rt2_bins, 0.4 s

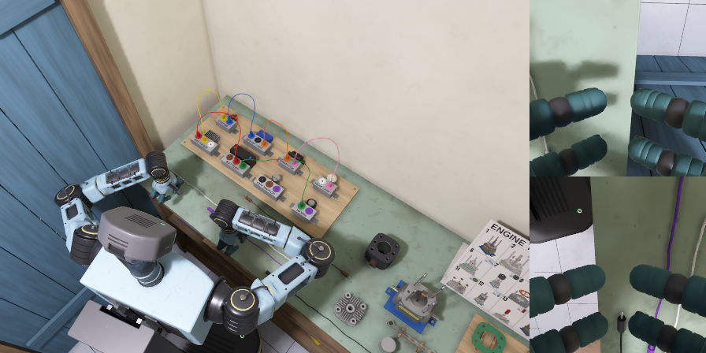R 324 -70 93, -2 -7 -100, 97 -25 0, 13, tips 19 -15 109, 19 15 109, -19 15 109, -19 -14 109. L 410 253 92, 2 6 -100, -97 26 0, 13, tips 19 15 109, 19 -14 109, -19 -15 109, -19 15 109. Base. Camera -114 -409 1408, 47 23 -85, 39 -92 -3

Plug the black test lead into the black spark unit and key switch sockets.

0 128 127 128 128 128 128 224 128 128 128 128 128 128 128 128 128 128 128 128 128 127 128 128 128 128 225 128 128 128 128 128 128 128 128 128 128 128 128 112 67 128
